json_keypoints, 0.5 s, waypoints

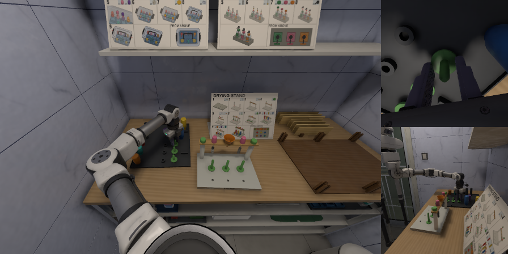R 814 91 39, 0 0 -100, 77 -64 0, 29. Base. Camera 255 -1 631, 76 -1 -65, -1 -100 0
{"arm": {"points": [813.5, 91.0, 158.7, 794.8, 106.7, 38.7, 832.5, 75.0, 38.8]}, "base": [0.0, 0.0, 0.000]}

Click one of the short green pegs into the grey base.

{"arm": {"points": [813.3, 90.7, 158.5, 805.8, 97.1, 38.5, 821.3, 84.0, 38.6]}}
